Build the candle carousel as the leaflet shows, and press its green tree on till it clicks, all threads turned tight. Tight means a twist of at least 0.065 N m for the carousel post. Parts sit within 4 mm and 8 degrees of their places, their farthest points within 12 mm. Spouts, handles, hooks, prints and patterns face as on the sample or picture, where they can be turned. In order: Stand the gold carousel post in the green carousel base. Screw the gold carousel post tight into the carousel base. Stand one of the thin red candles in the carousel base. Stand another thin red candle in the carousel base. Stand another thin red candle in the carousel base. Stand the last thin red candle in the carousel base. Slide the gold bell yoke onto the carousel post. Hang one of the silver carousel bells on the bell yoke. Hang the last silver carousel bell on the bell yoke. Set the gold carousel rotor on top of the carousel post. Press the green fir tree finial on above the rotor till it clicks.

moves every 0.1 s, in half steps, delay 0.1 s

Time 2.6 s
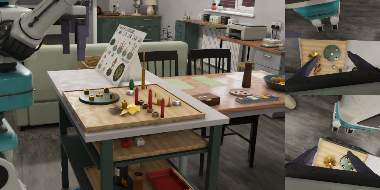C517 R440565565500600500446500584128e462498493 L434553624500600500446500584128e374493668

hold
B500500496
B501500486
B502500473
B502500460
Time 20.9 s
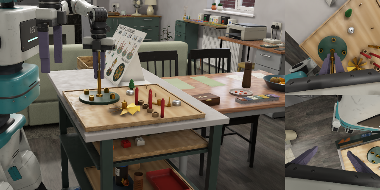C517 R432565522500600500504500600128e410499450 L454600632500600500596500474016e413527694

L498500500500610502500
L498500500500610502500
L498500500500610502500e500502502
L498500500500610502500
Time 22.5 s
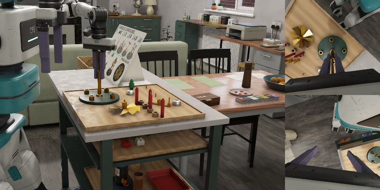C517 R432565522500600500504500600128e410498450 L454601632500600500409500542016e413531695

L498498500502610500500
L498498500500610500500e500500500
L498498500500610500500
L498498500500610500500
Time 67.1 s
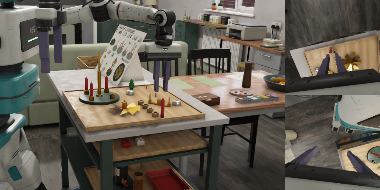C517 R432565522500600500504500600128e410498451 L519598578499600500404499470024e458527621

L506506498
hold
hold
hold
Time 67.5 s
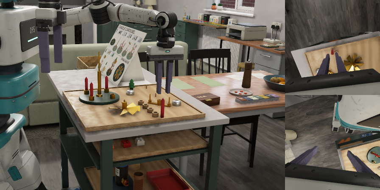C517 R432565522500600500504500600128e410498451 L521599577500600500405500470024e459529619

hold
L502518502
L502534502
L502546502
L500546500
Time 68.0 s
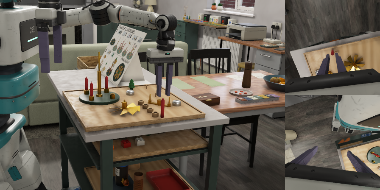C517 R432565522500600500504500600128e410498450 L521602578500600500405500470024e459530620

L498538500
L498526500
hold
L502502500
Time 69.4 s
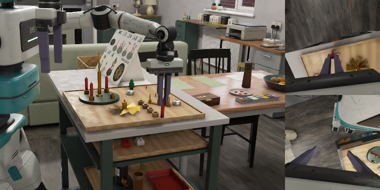C517 R432565522500600500504500600128e410498451 L521611578500600500404500471012e460535620

L496456502
L491460509
L474472526500498502500
L452482544e486456579
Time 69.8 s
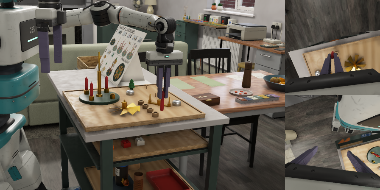C517 R432565522500600500504500600128e410498451 L520603578500600500404501471012e459530622

L435488559500496500500
L425490566
L420494570500496502500
L420496572500496504500
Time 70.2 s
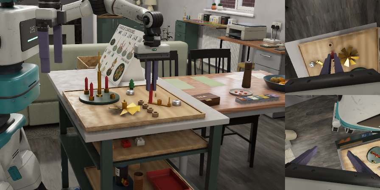C517 R432565522500600500504500600128e410498450 L508600590501600500405501468012e454520643

L420496572500496504500
L420496572502496502500
L420498572502496502500e442490578
L422500570e438496575
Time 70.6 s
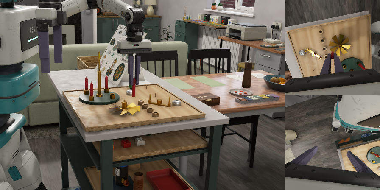C517 R432565522500600500504500600128e410498450 L491598606501600500406501465012e443517664

L427502567502498502500e436504571
L433504563502498502500e439512563
L448504548e454516547
L465506531e470510530
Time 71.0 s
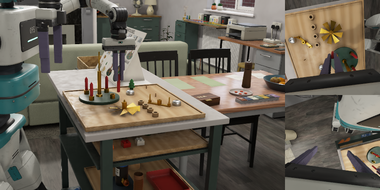C517 R432565522500600500504500600128e410499450 L475599621501600500407501463012e429517680

L483506517
L491506507
hold
hold
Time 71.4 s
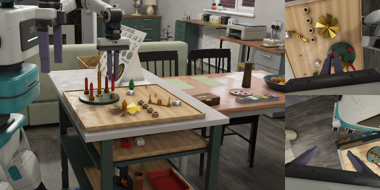C517 R432565522500600500504500600128e410498450 L470600625500600500407500463012e425519684

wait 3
L500506500500498498500
L500514500
L500518500500500498500
L500516500
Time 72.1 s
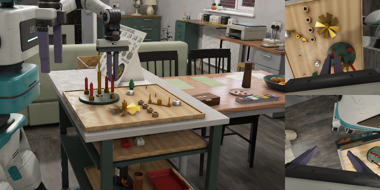C517 R432565522500600500504500600128e410498450 L469601625501600500407501463012e425520684

L500520500
L500524498e506518502
L500528500e508526505
L500530500
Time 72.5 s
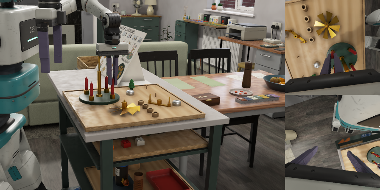C517 R432565522500600500504500600128e410498451 L469606625501600501407501463012e426522685

L500526500
L500528500
hold
hold
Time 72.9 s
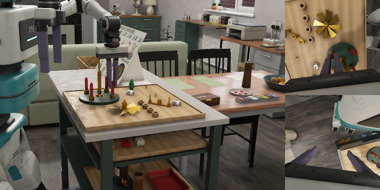C517 R431564522500600500504500600128e410498450 L469608625502600501407502463012e427524685

L500516502
L500506502498500500512
L500504500
L500504500500500500500
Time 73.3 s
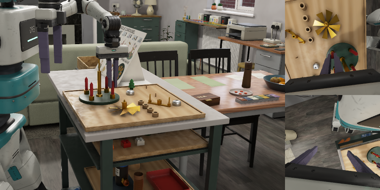C517 R432565522500600500504500600128e410498450 L469608625501600500407501463013e426524685

hold
L500496500
L500482500
L500466500
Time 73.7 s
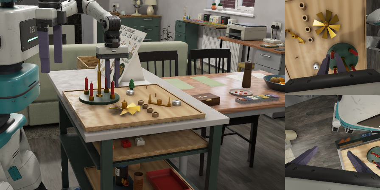C517 R432564522500600500504500600128e410498450 L469608625501600500407501463024e427524685

L502448500500498500500
L508438499500496500500
L524450496500494500500
L547470492500488500500
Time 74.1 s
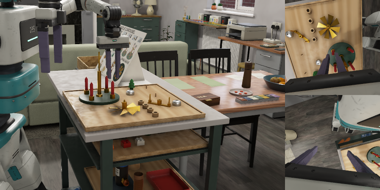C517 R432564522500600500504500600128e410498450 L471596625502600500408502461024e425521685

L571490487500482502500e541482459
L589508485500476502506e554486446
L598520483500472500500
L600528484500472498500
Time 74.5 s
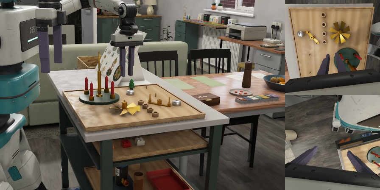C517 R432565522500600500504500600128e410498451 L487595622500600500415500448024e433518677

L597534485500472498500
L595538485500472500500
L591540485500476498500
L581538486500482498500
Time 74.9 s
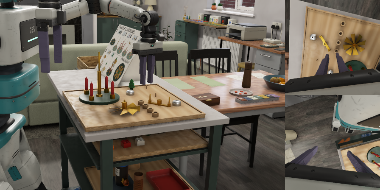C517 R432565522500600500504500600128e410498451 L508602619499600500428499431030e446522663

L559530491498488498500
L537522495
L520516500
L512510499
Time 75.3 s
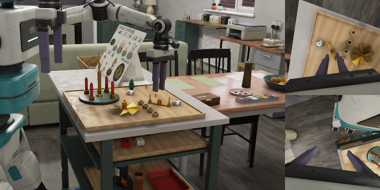C517 R432565522500600500504500600128e410498451 L519608616499600499433499426030e454529652

L504506498
hold
L500500502
hold
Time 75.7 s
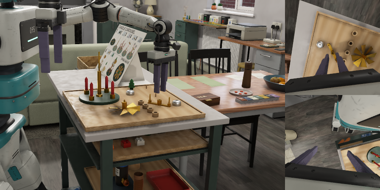C517 R432565522500600500504500600128e410498451 L520609616500600499433499426030e454530651

hold
hold
L500518498502500500500
L500536498
L500548498
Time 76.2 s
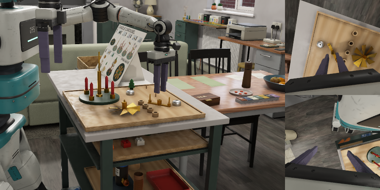C517 R432565522500600500504500600128e410498451 L520611616500600500433500426030e454531651

L500548500
L500536502
L500524500500500498500e502504498
L500512500
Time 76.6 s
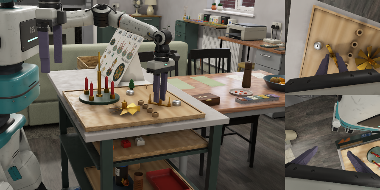C517 R432565522500600500504500600128e410498450 L520620616500600500433500426030e456535650

hold
hold
L500500500500500500483
hold
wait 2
